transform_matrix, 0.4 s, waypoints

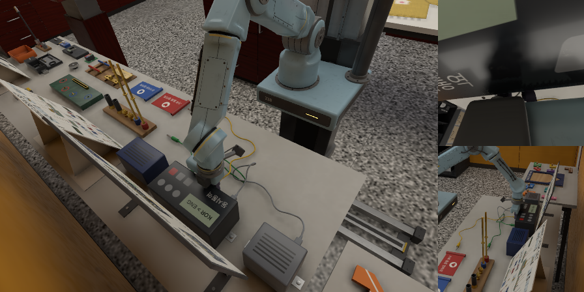R 623 61 810, 0 0 -100, 1 -100 0, 12. Base. Camera 868 370 1402, -46 -50 -74, -65 76 -11
matrix: 1.000 0.006 -0.001 0.623 0.006 -1.000 0.000 0.061 -0.001 0.000 -1.000 0.810; gripper: 0.012
base: 0.000 0.000 0.000

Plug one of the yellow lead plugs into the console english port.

matrix: 1.000 0.008 0.000 0.622 0.008 -1.000 0.001 0.061 0.000 -0.001 -1.000 0.811; gripper: 0.028
